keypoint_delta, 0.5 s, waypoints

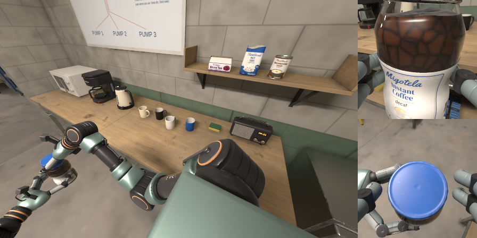R -532 441 298, -79 61 -8, -13 -3 99, 82, tips 0 -50 146, 12 49 147, -12 49 147. L -547 537 292, 7 11 99, 99 12 -8, 65, tips 0 41 145, 12 -41 146, -12 -41 146. Camera 699, 0 60 80, 100 0 0

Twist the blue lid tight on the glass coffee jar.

R489489501563564519478480475t500500500i500501500m500501500 L500499500485498501515501498t500465490i500529494m500529494
